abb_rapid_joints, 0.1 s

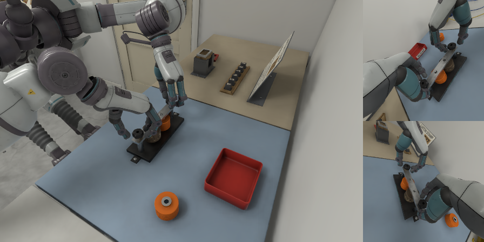R joints 122 51 -72 117 81 -69 22, 702 -94 949, -1 0 -100, 72 70 -1, 37, tips 21 30 153, 33 88 155, 9 88 154. L joints 129 50 -80 120 71 -73 46, 702 88 948, -1 1 -100, -89 45 1, 38, tips 21 -29 153, 34 -87 155, 9 -87 155. Torso joints 271. Base. Camera 1019 -399 1373, -36 65 -67, 87 49 0
T_ROB_R: MoveAbsJ [122.2,51.4,-72.5,116.8,81.1,-69.4,22.1], vmax, fine, tool0;
T_ROB_R: g_MoveTo 37.2;
T_ROB_R: Set_thumb [21.3,29.9,152.7];
T_ROB_R: Set_index [33.4,87.5,154.6];
T_ROB_R: Set_middle [9.3,87.6,154.2];
T_ROB_L: MoveAbsJ [129.0,50.2,-80.4,120.5,71.2,-73.5,46.1], vmax, fine, tool0;
T_ROB_L: g_MoveTo 37.7;
T_ROB_L: Set_thumb [21.4,-28.9,153.3];
T_ROB_L: Set_index [33.9,-86.5,154.5];
T_ROB_L: Set_middle [9.2,-87.3,154.7];
Set_torso [271.3];
Set_base [0.0,0.0,0.0];

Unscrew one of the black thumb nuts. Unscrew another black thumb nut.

T_ROB_R: MoveAbsJ [124.3,50.1,-75.1,121.1,68.5,-76.8,47.9], vmax, fine, tool0;
T_ROB_R: g_MoveTo 36.8;
T_ROB_R: Set_thumb [21.4,29.6,152.7];
T_ROB_R: Set_index [33.5,86.7,154.5];
T_ROB_R: Set_middle [9.1,86.9,154.2];
T_ROB_L: MoveAbsJ [126.4,51.4,-78.1,115.9,83.5,-66.3,19.9], vmax, fine, tool0;
T_ROB_L: g_MoveTo 37.5;
T_ROB_L: Set_thumb [21.6,-29.1,153.3];
T_ROB_L: Set_index [33.8,-86.3,154.5];
T_ROB_L: Set_middle [9.2,-86.8,154.8];
Set_torso [272.1];
Set_base [-0.1,0.1,0.0];
